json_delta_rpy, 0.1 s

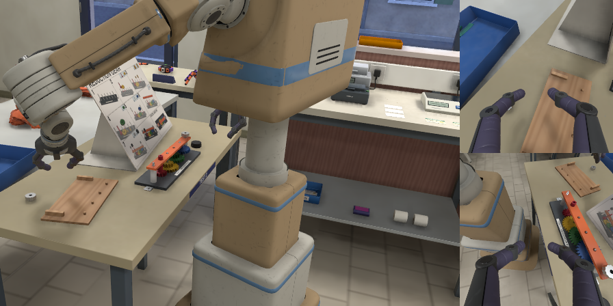R 224 -140 131, -4 64 -77, 100 6 0, 38, tips 0 -27 146, 0 27 146. L 458 272 86, 50 -37 -78, -60 -80 0, 38, tips 0 27 146, 0 -27 147. Base. Camera -459 911 594, 49 -78 -39, -83 -55 7

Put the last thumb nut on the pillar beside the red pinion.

{"left": {"position": {"x": 7.6, "y": 15.9, "z": -9.5}, "rotation": {"roll": -0.1, "pitch": -0.1, "yaw": 2.2}}}
